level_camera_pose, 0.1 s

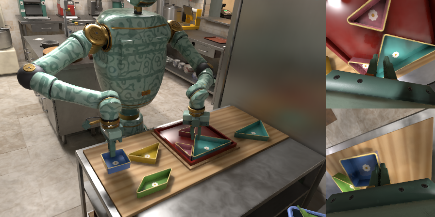R -151 601 742, 4 100 -8, -49 9 87, 3. L 193 604 893, 11 99 -3, 98 -11 -19, 16. Base. Camera 681, 4 47 88, 100 -8 0
R462650435504600492451509587003 L548651473511599497598489481016 B500500500

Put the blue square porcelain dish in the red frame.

R462649435504600492451509587000 L548650473511599498598489481016
